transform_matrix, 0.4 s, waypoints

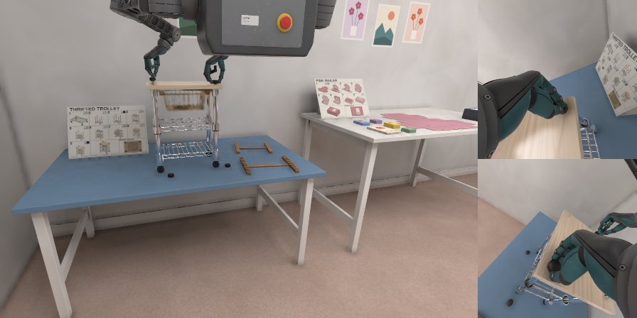R 429 19 442, 1 -1 -100, 7 100 -1, 22, tips 14 27 124, 24 65 125, 6 63 125, -10 41 58. L 618 289 460, 1 -1 -100, 31 -95 2, 0, tips 15 -42 124, 24 -50 125, 6 -50 125, -10 -42 60. Base. Camera -856 325 529, 89 -30 -34, -31 -95 2
right matrix: -0.997 0.075 0.007 0.429 0.075 0.997 -0.008 0.019 -0.007 -0.008 -1.000 0.442; gripper: 0.022; thumb: 0.014 0.027 0.124; index: 0.024 0.065 0.125; middle: 0.006 0.063 0.125; ring: -0.010 0.041 0.058
left matrix: 0.950 0.313 0.010 0.618 0.314 -0.949 -0.013 0.289 0.006 0.016 -1.000 0.460; gripper: 0.000; thumb: 0.015 -0.042 0.124; index: 0.024 -0.050 0.125; middle: 0.006 -0.050 0.125; ring: -0.010 -0.042 0.060
base: 0.000 0.000 0.000

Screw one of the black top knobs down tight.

right matrix: -0.902 0.433 0.002 0.428 0.433 0.902 -0.011 0.020 -0.006 -0.009 -1.000 0.442; gripper: 0.007; thumb: 0.018 0.045 0.119; index: 0.022 0.056 0.123; middle: 0.006 0.057 0.122; ring: -0.010 0.041 0.057
left matrix: 0.951 0.308 0.005 0.619 0.308 -0.951 -0.016 0.289 0.000 0.016 -1.000 0.460; thumb: 0.016 -0.045 0.122; index: 0.024 -0.049 0.125; middle: 0.006 -0.049 0.125; ring: -0.010 -0.041 0.059
base: 0.000 -0.001 0.000
